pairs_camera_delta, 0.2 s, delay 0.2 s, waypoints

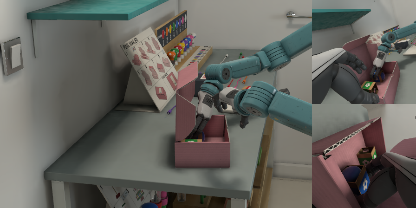R 114 96 1695, -52 80 29, -7 30 -95, 54, tips 15 12 125, 21 81 125, 4 81 125. L 213 31 1438, 10 58 81, 61 60 -51, 63, tips 15 -8 124, 21 -86 126, 4 -86 125. Base. Camera 653, -3 -95 -30

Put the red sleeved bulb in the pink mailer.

R: position x=+18 y=-70 z=-12 thumb thumb_x=+0 thumb_y=+0 thumb_z=+0 index index_x=+0 index_y=+0 index_z=+0 middle middle_x=+0 middle_y=+0 middle_z=+0 | L: position x=+1 y=+0 z=+0 grip=+1 thumb thumb_x=+0 thumb_y=+0 thumb_z=+0 index index_x=+0 index_y=+0 index_z=+0 middle middle_x=+0 middle_y=+0 middle_z=+0 | base forward=+0 left=+0 turn_left=+0.0
